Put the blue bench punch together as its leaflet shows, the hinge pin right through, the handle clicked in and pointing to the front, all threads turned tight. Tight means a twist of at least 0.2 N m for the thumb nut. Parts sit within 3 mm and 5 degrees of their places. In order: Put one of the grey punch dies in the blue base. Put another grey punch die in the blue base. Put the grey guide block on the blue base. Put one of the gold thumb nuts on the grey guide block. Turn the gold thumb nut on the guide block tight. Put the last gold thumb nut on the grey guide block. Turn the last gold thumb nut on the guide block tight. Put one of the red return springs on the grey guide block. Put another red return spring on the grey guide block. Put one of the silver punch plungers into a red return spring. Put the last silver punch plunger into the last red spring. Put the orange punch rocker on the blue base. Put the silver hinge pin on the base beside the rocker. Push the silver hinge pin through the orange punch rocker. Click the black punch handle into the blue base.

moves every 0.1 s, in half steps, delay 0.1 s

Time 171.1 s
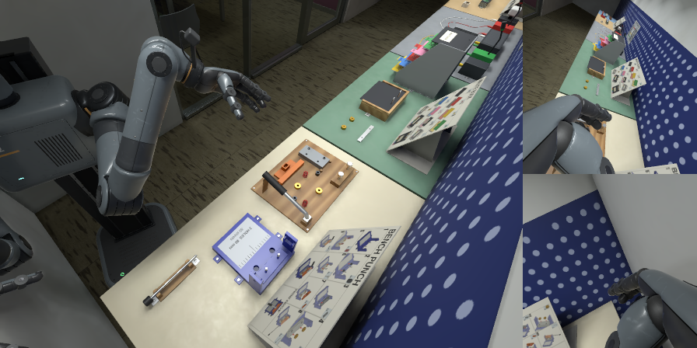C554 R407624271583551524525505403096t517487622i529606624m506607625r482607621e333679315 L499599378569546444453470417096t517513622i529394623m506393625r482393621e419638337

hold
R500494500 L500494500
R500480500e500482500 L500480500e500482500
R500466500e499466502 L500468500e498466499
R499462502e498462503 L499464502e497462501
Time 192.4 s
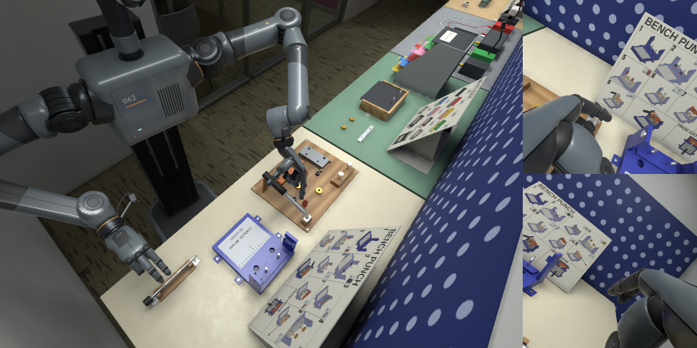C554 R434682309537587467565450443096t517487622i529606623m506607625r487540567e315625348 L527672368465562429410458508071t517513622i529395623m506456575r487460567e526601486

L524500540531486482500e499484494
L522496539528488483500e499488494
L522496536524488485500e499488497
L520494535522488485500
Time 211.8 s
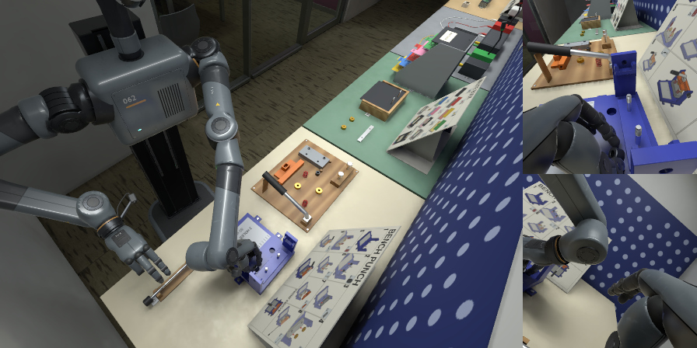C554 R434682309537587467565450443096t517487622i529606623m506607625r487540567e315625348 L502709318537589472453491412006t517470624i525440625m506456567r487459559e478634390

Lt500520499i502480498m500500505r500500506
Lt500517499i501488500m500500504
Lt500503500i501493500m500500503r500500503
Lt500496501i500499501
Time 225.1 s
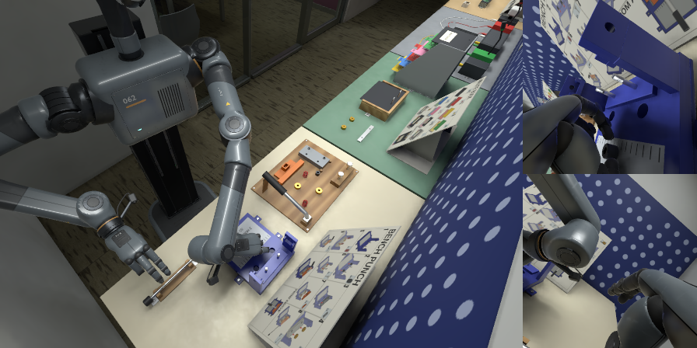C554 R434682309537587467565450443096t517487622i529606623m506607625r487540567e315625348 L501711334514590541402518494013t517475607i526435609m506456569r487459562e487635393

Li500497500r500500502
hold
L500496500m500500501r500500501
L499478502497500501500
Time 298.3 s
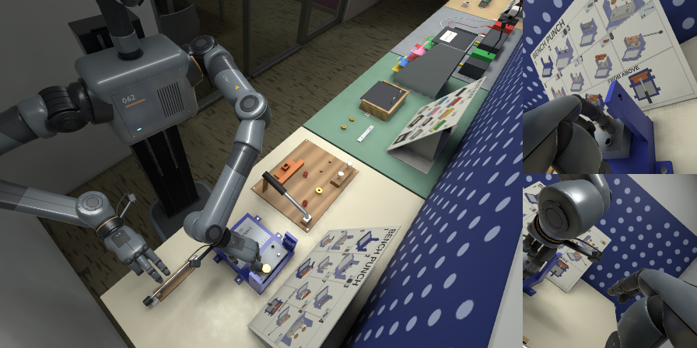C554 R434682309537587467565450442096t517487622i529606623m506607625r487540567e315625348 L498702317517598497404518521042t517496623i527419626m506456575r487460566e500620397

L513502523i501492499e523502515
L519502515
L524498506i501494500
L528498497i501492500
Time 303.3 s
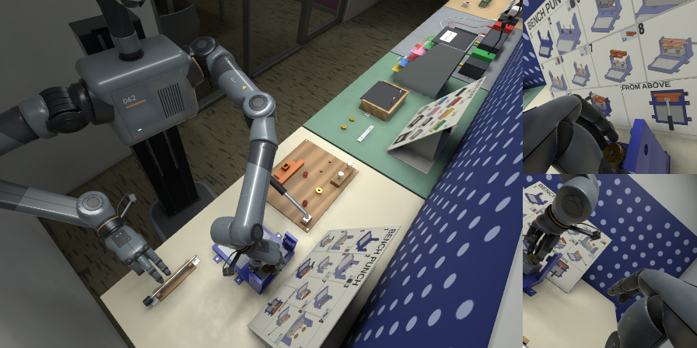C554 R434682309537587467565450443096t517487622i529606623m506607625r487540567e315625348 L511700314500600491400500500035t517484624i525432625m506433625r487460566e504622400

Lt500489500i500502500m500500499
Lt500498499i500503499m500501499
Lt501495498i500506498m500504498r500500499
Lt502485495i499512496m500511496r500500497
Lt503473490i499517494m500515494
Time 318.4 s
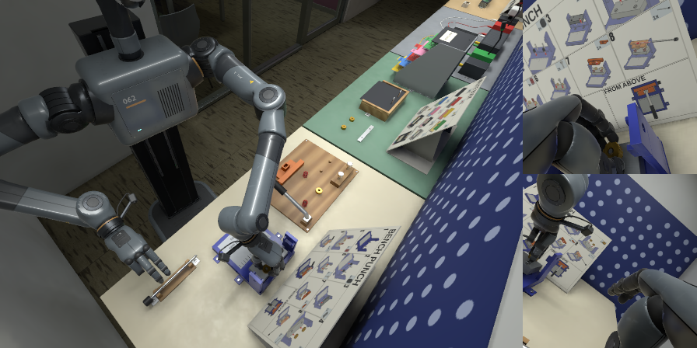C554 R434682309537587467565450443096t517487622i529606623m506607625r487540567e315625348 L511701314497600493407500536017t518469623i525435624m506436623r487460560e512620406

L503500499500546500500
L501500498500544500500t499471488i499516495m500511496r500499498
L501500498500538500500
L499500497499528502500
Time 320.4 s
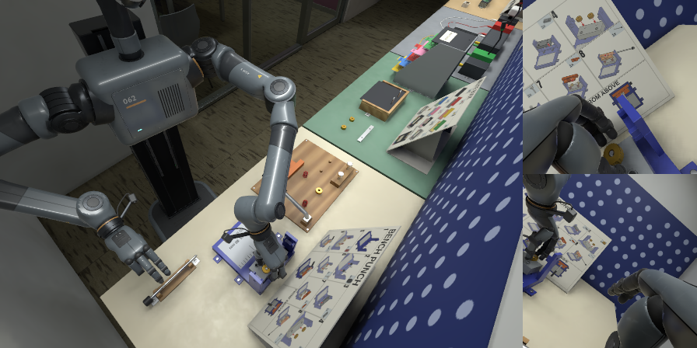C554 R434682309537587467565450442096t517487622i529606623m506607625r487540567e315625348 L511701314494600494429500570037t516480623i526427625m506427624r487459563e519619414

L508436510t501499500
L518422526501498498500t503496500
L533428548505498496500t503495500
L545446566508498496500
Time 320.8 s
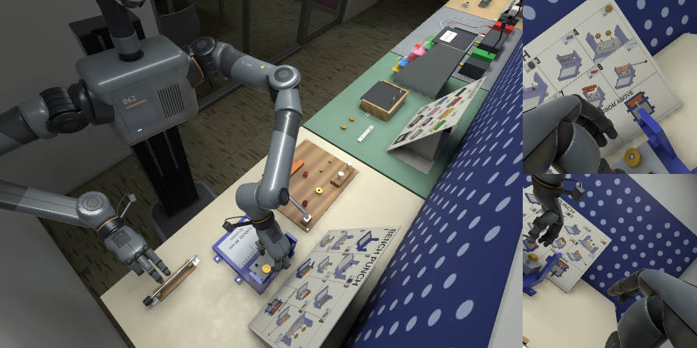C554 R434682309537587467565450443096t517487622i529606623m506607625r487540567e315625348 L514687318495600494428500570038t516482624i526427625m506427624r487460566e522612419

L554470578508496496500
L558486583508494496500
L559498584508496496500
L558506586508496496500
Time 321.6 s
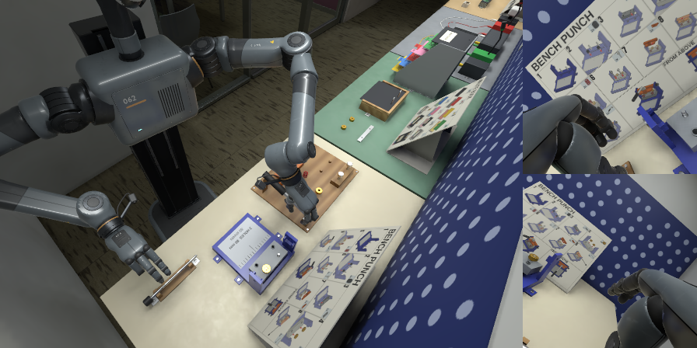C554 R434682309537587467565450443096t517487622i529606623m506607625r487540567e315625348 L538684353503600503425500566036t517479624i526427625m506427624r487460566e532603448

L556526582509496494500
L554526581508494496500
L554528581506494494500
L555530579506496494500
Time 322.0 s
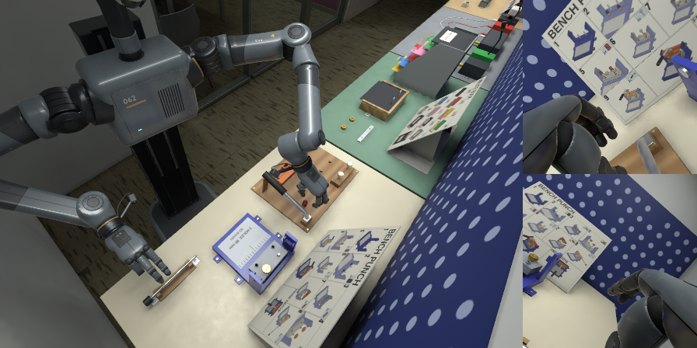C554 R434682309537587467565450443096t517487622i529606623m506607625r487540567e315625348 L550689371507599509422500563036t517479624i526427625m506427624r487460566e532603462

L554534578506496494500
L552536575506496494500
L545538566506498494500
L534534551504498498500
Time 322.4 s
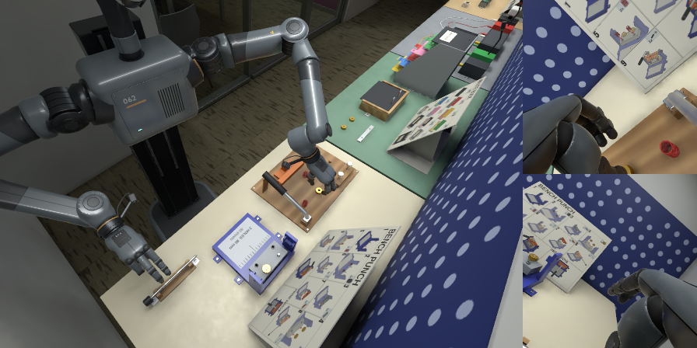C554 R434682309537587467565450443096t517487622i529606623m506607625r487540567e315625348 L562697388510599513420500561036t517479624i526427625m506427624r487460566e531603473

L521524530503498499500
L510510514
hold
hold
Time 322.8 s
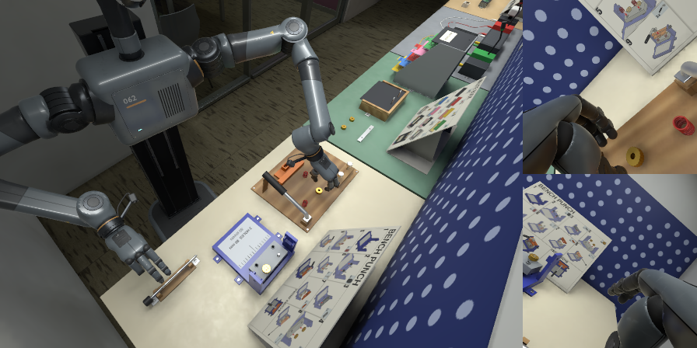C554 R434682309537587467565450443096t517487622i529606623m506607625r487540567e315625348 L566701394511598515420500560036t517479624i526427625m506427624r487460566e531604476

L498500499
L497510498t500501500i500499500m500499500
L496526495e505504482
L496536495501500498500
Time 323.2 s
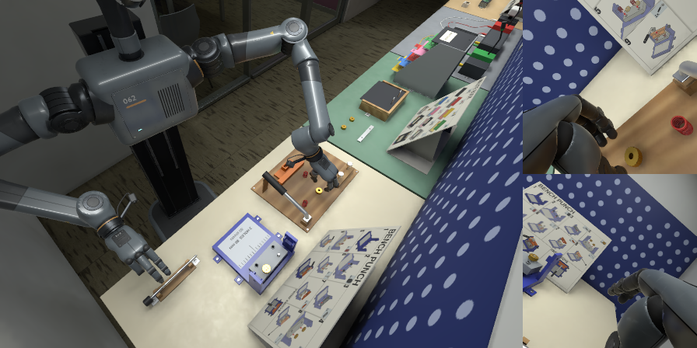C554 R434681309537587467565450443096t517487622i529606623m506607625r487540567e315625348 L565702393511598515420500560037t517480624i526427625m506427625r487460566e531605475

L498536496
L498536499
L500530500
L498522499
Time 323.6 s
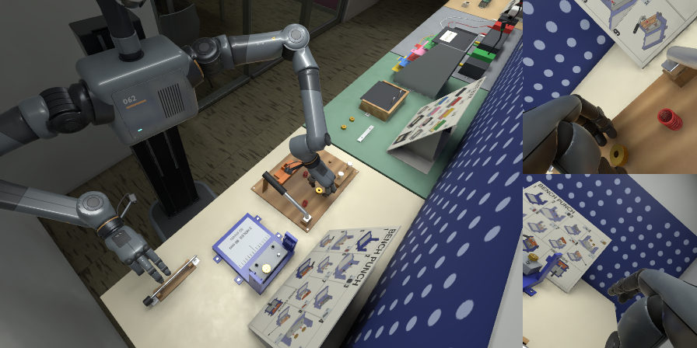C554 R434682309537587467565450443096t517487622i529606623m506607625r487540567e315625348 L565710393512598516420500560038t517480624i526426625m506426625r487460566e532607471

L500510500
hold
Li500499500
Li500499500
Lt500495500i500505500m500505500
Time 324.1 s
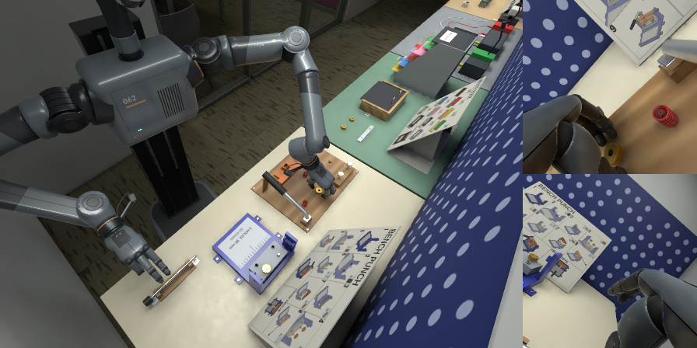C554 R434682309537587467565450443096t517487622i529606623m506607625r487540567e315625348 L565712393512598515420500560037t517480624i526427625m506426625r487460566e532609470

hold
Lt500495500m500505500
Lt500496500i499506500m500505500
Lt500496500m500505500
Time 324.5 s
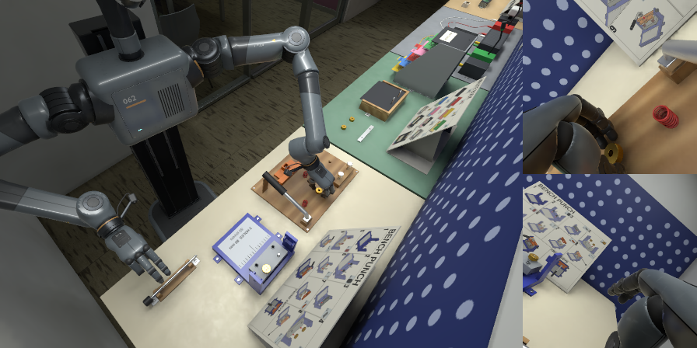C554 R434682309537587467565450443096t517487622i529606623m506607625r487540567e315625348 L565712393512598515420500560029t517476624i526430625m506431625r487460566e532609470

Lt500496500i499506500m500505500
Lt500496500i499506500m500505500
Lt500501500i499507500m500500499
Lt500499499i500503499m500501499
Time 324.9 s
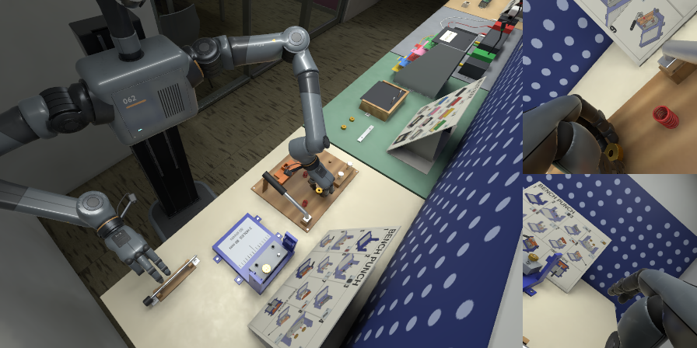C554 R434682309537587467565450443096t517487622i529606623m506607625r487540567e315625348 L565712392512598515420500560021t517473624i525435625m506435625r487460566e532609470

Lt501491498i500505498m500504498r500500499
Lt502482495i499507497m500508497r500500497
Lt502478494i499510497m500510497
L498488499r500500497
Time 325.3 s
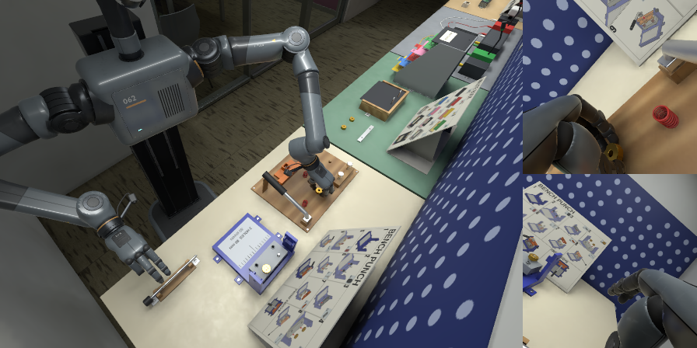C554 R434682309537587467565450443096t517487622i529606623m506607625r487540567e315625348 L565712393512598515420500560019t517472623i525436625m506436624r487460565e532609470

L496462495i499511497r500500497
L488438478t501484495i499509497m500509496r500500497
L471426457t501487496i499508498m500507497r500500497
L459426439t501486496m500508497r500500497
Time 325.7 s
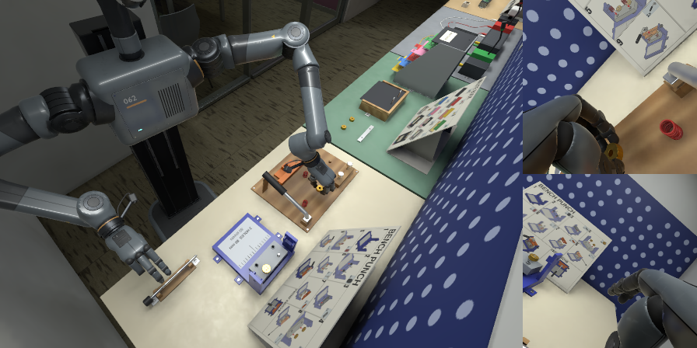C554 R434682309537587467565450443096t517487622i529606623m506607625r487540567e315625348 L564705391512598515420500560018t517471623i525436625m506436625r487460561e532606471

L453434429
L452444423t501486496m500507497r500499498
L449448421
L447452420r500499499
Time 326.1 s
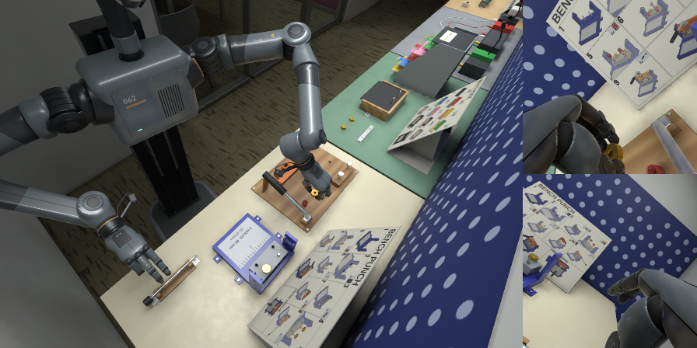C554 R434682309537587467565450443096t517487622i529606623m506607625r487540567e315625348 L553689374512598516420500560019t517472623i525437625m506437624r487459558e532603464

L447458417e496490426
L443464415r500499499e492492421
L443470415e488496420
L444478413r500499499
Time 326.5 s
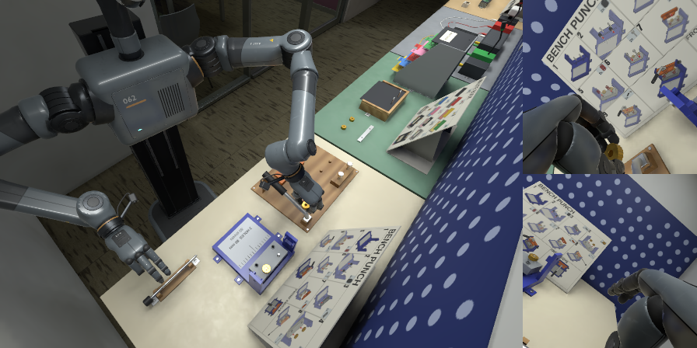C554 R434681309537587467565450443096t517487622i529606623m506607625r487540567e315625348 L543681358512598516420500560019t517472623i525437625m506437624r487458557e532601448

L443486412t502485496
L443498412
L443514415t501486496
L450538424t501485496
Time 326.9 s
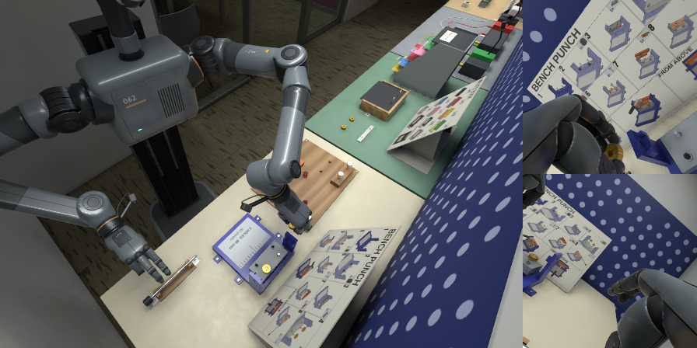C554 R434682309537587467565450443096t517487622i529606623m506607625r487540567e315625348 L529679337511598516420499560019t517472623i525437625m506437624r486457556e527603429

L460562438t501483495i499509497m500508497
L473572458t502481495m500509497
L487566480t502480494i499510497m500510496
L497546493
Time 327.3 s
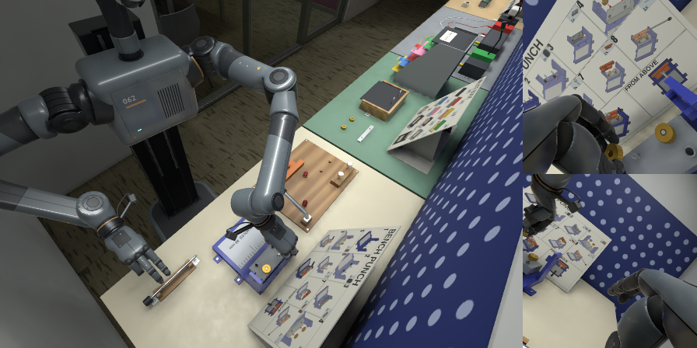C554 R434682309537587467565450442096t517487622i529606623m506607625r487540567e315625348 L521692325511598516420499560018t517471624i525437625m506437624r486457556e519611414

L500520500
Lt502483495i499508497m500508496
L499500502t501486496i499507498m500507497
hold
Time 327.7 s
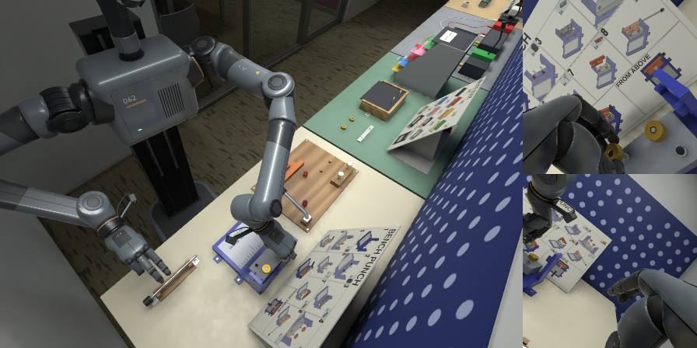C554 R434682309537587467565450443096t517487622i529606623m506607625r487540567e315625348 L521696325512598516420500560018t517471624i525437625m506437624r486457556e518614412

L502502501
L503506499
L503510499
L500510500
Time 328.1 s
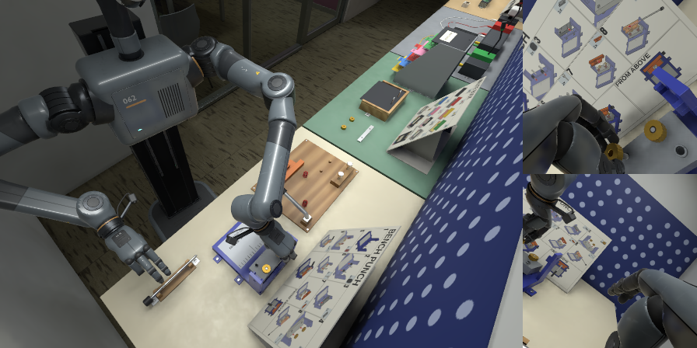C554 R434682309537587467565450443096t517487622i529606623m506607625r487540567e315625348 L521696325512598516420500560019t517471624i525436625m506437624r486457556e518615412

L500508500
L502510501
L502510501
L502510501
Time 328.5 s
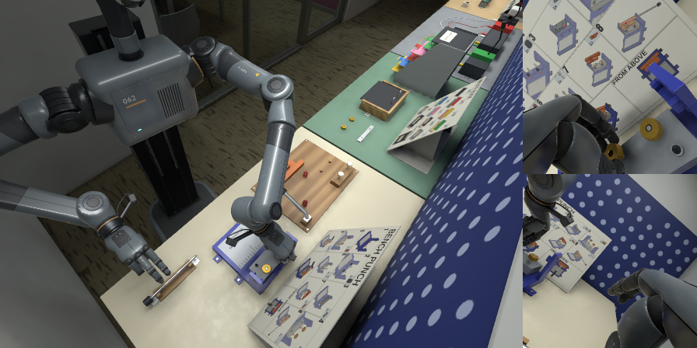C554 R434682309537587467565450443096t517487622i529606623m506607625r487540567e315625348 L521699324512598516420500560019t517471624i525436625m506437624r486457556e517616412

L502506501
Lt501485496
Lt501483495i499509497m500508497
Lt502481494m500509496
Lt502480494i499510497m500510496
L502504501t501490498i500505499m500505499
Lt500501500i500500501m500500501
Li500499500m500499500
Lt500501500i500498500m500498500
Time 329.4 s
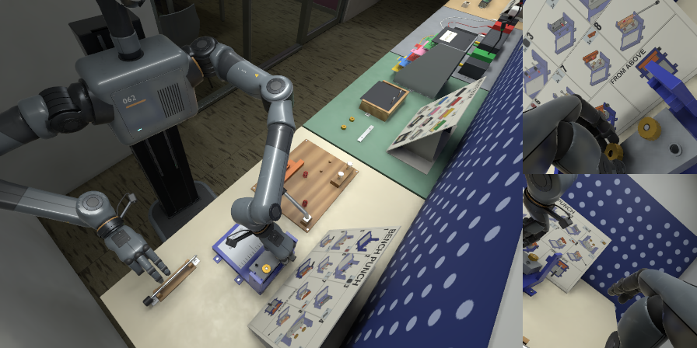C554 R434682309537587467565450443096t517487622i529606623m506607625r487540567e315625348 L521700324512598516420500560020t517472624i525436625m506436625r486457556e517617412

Lt500502499i500498499m500497499
Lt500502500i500497500m500497500
Lt500507500i501492500m500493500r500501504
Lt500506500r500502506
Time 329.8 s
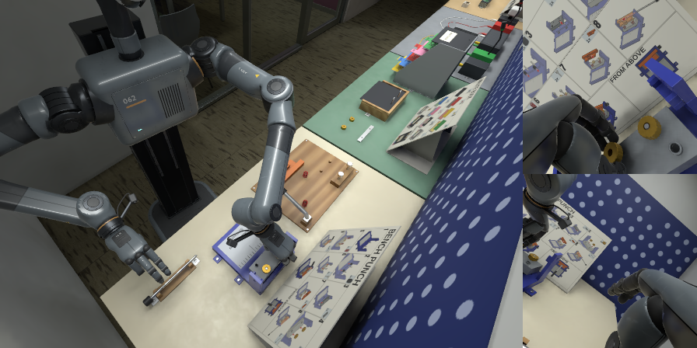C554 R434682309537587467565450443096t517487622i529606623m506607625r487540567e315625348 L522700325512598516420500560025t517475623i525434625m506433624r486457556e517617412

Lt500503500m500495500r500503507
Lr500501505
Lr500500504
hold
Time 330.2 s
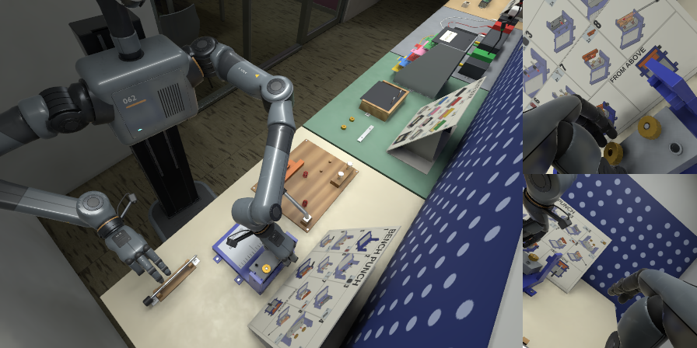C554 R434682309537587467565450443096t517487622i529606623m506607625r487540567e315625348 L522700325512598516420500560037t517480623i526427625m506427624r487460564e517617412

L500492500500496500500r500500502
L500480500500488500500
L500476500499480502500
L498484499499474502500
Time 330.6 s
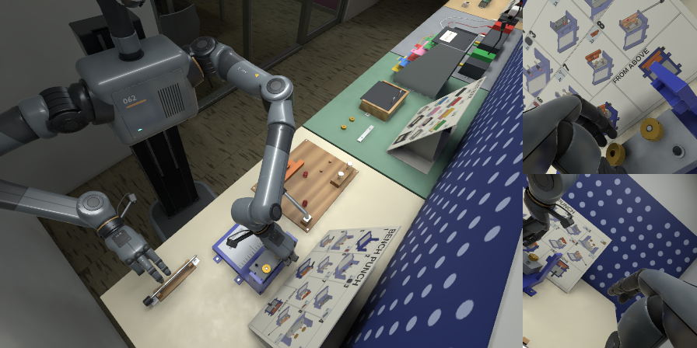C554 R434682309537587467565450443096t517487622i529606623m506607625r487540567e315625348 L522698325511598516418500557036t517479624i526426625m506427624r487460566e517616411

L500492500500470500500
L500494500500468500500
L500494500500468500500
L500496500500472500500
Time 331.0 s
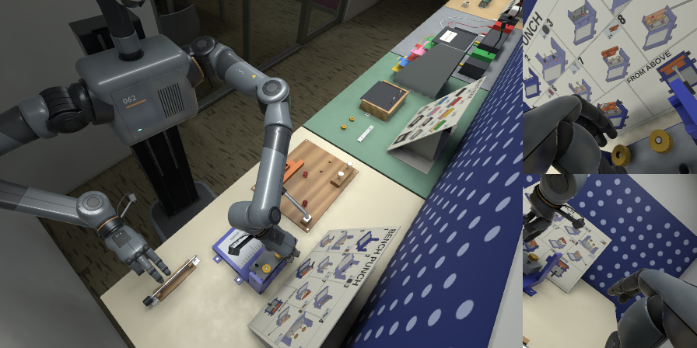C554 R434682309537587467565450443096t517487622i529606623m506607625r487540567e315625348 L521696325507598517407500538036t517479624i526426625m506427624r487460566e514616408

L499498502501482498500
L499500502500492500500
L500500500500498500500
hold
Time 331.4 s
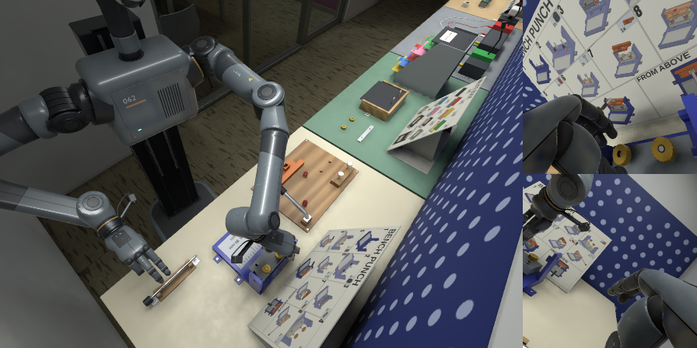C554 R434682309537587467565450443096t517487622i529606623m506607625r487540567e315625348 L521695325504598518403500524036t517479624i526426625m506427624r487460566e511617405

hold
Lt500501500i500499500m500501500
Lt500508501i501491501m500508496
Lt500520501i502481501m500521480
Lt500527499i502473499m500527462
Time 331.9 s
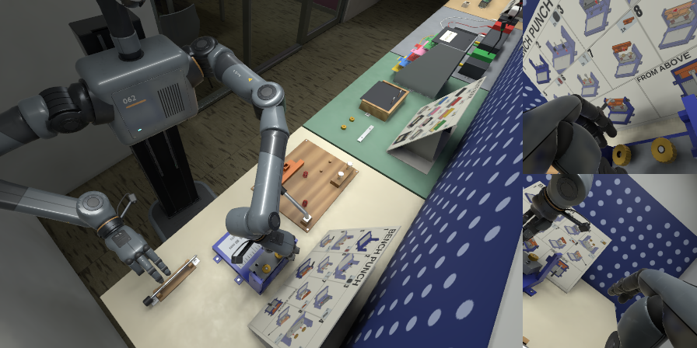C554 R434682309537587467565450443096t517487622i529606623m506607625r487540567e315625348 L521695325504598519403500524041t517484624i526421626m506432622r487460566e511617405

Lt501524498m500519458
Lt500516497i501487497
Lm500502490
Lm500500496
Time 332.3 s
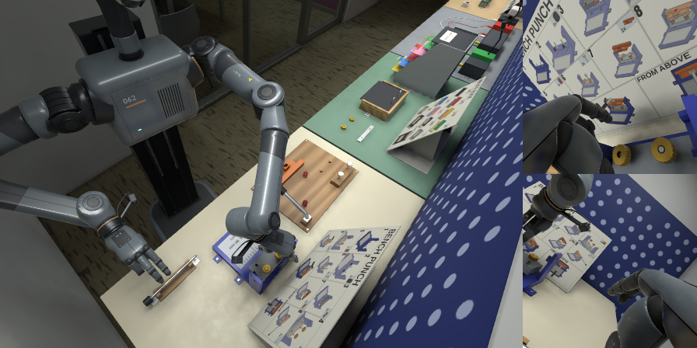C554 R434682309537587467565450443096t517487622i529606623m506607625r487540567e315625348 L521695325504598519403500524067t517510623i529397624m506456579r487460566e511617405

Li500499500m500500498
hold
hold
hold
hold
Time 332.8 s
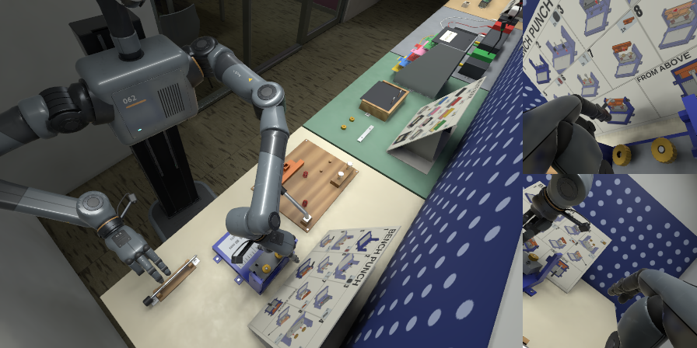C554 R434682309537587467565450443096t517487622i529606623m506607625r487540567e315625348 L521695325504598519403500524071t517513622i529394624m506456575r487460566e511617405

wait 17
L490504508502492489500t500488502i499505501
L480508513504484479500i499511501
L474512514505484474500i499512501
L478516512505486477500t500495500i499510500
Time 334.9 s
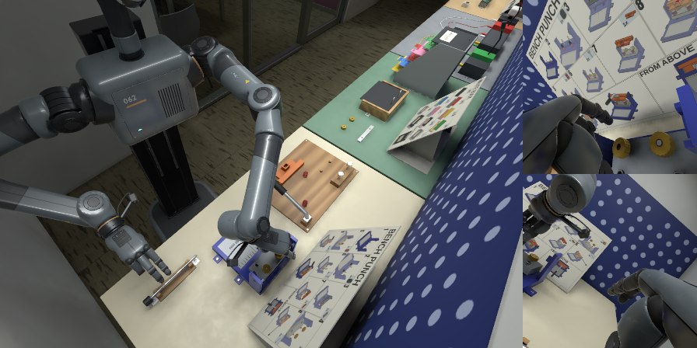C554 R434682309537587467565450443096t517487622i529606623m506607625r487540567e315625348 L519697326512597521402509517057t517503624i528403625m506456575r487460566e508618402

L486522507504490486500t500496500
L493524503502496494500t500496500
L495516497t500494500i500505500m500500499
L491506492t500498500i500501500m500499500
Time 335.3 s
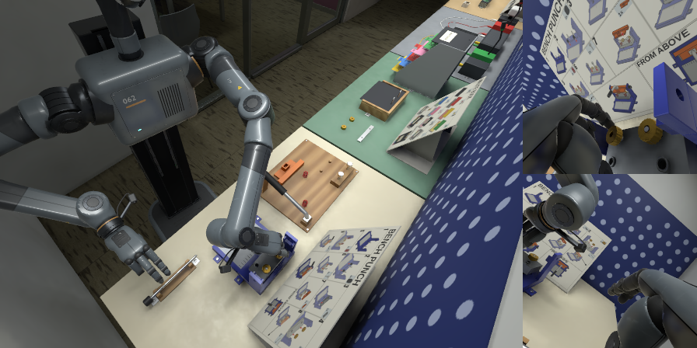C554 R434682309537587467565450442096t517487622i529606623m506607625r487540567e315625348 L516700328520595524402517512049t517498624i527410625m506456575r487460566e502621398

L480502487m500500501
L470500483m500500501
L466500487t500501500
L469500496i499506501
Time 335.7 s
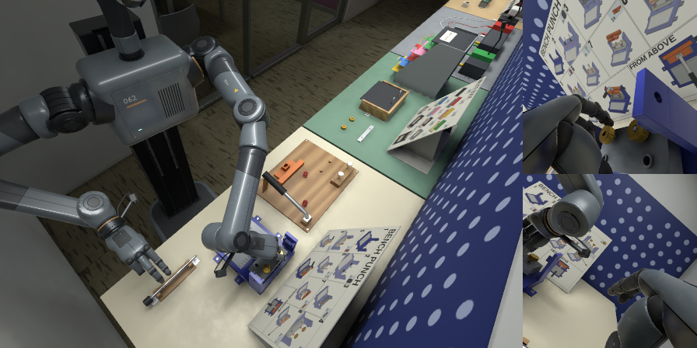C554 R434682309537587467565450443096t517487622i529606623m506607625r487540567e315625348 L513701325520595524402517511049t517496624i528406624m506456575r487460566e498622396

L472498510i499508501
L477498521i499510501
L488500533i499511501
L496498543i499514501
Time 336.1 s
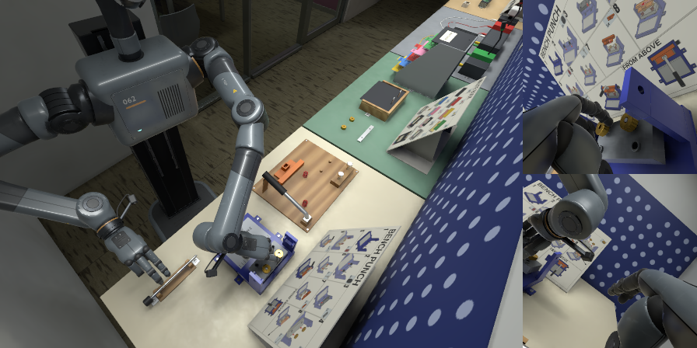C554 R434682309537587467565450442096t517487622i529606623m506607625r487540567e315625348 L508702324520595523402517514050t517497624i528403624m506456575r487460566e497622395

R502496508 L513500549i499514501
L523500534i500502500
L525502516502496501500i500496500
R499502494 L522502500i501494500
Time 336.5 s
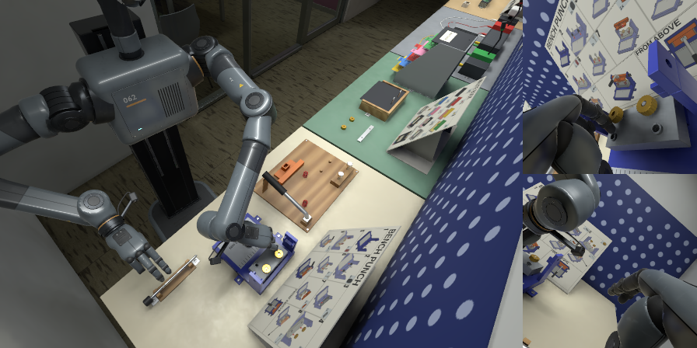C554 R435681310537587467565450443096t517487622i529606623m506607625r487540567e315625348 L510701333520595523402517512044t517497624i527417625m506456575r487460566e503620399

L519500486i501494500
R496500499 L516498479i501493500
L511500469i501493499
L502502461i501494499
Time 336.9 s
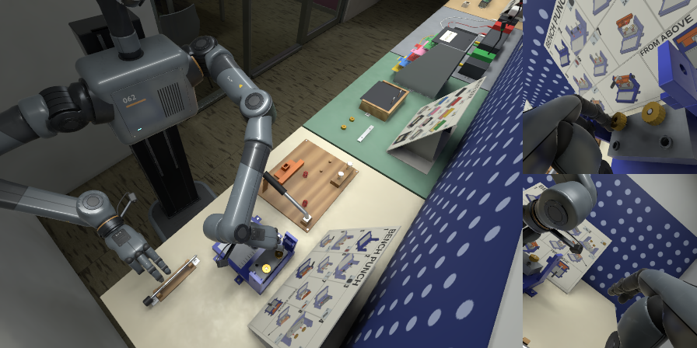C554 R434681310537587467565450443096t517487622i529606623m506607625r487540567e315625348 L514701332519595525402517510047t517497624i527411625m506456575r487460566e503620399

L486502462
R497500498 L476500470500504500500i500502500
L474498485i500505501
L474496500i499507501
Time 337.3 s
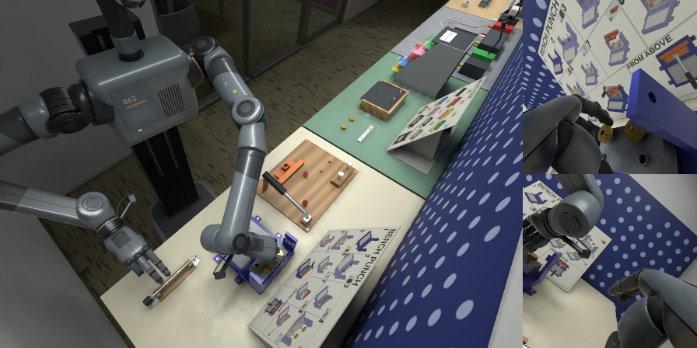C554 R434682309537587467565450442096t517487622i529606623m506607625r487540567e315625348 L513702325519595525402517511050t517497624i528404624m506456575r487460566e497622395

R503498502 L476498511i499508501
L480500520i499510501
R501498503 L488500533500498500500i499511501
L498500544i499513501
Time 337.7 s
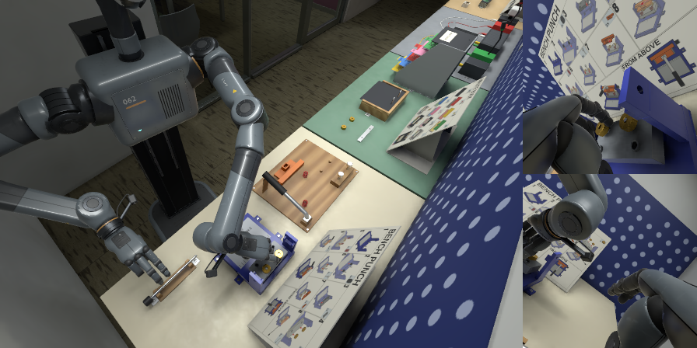C554 R434682308537587467565450442096t517487622i529606623m506607625r487540567e315625348 L508702324520595523402517514050t517497624i528404624m506456575r487460566e497622395

R502496508 L513500549i499512501
R506498506 L521500533i500503500
L523502513i500499500
R499502494 L521502497i501495500
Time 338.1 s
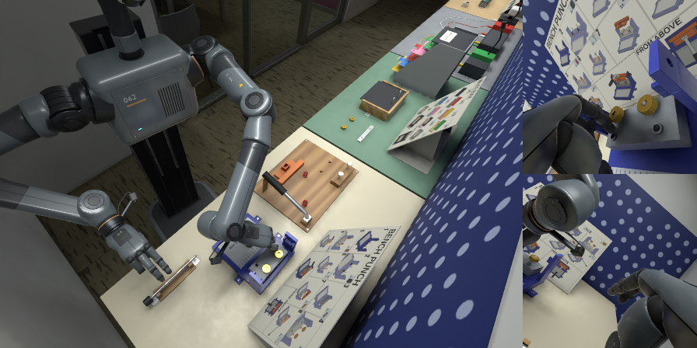C554 R435681310537587467565450443096t517487622i529606623m506607625r487540567e315625348 L510702333520595523402517512044t517497624i527417625m506456575r487460566e503620399

R495500497 L519500486i501493500
R496500499 L517500478i501490500
L513500466i501489499
L501500458i501491499
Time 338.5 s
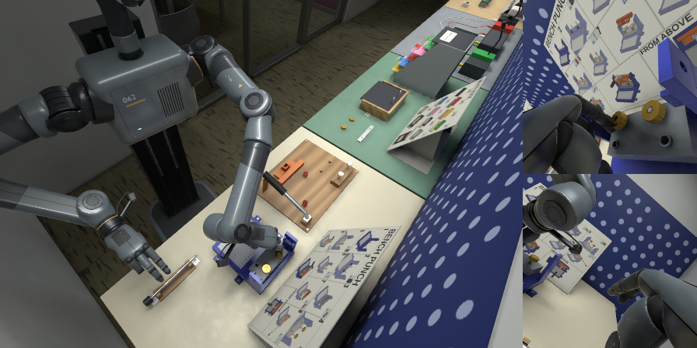C554 R434681310537587467565450443096t517487622i529606623m506607625r487540567e315625348 L514702332519595524402517510046t517497624i527413625m506456575r487460566e503620399

L486500460
L476498470
L473498487i500503500
L474498500i500505501
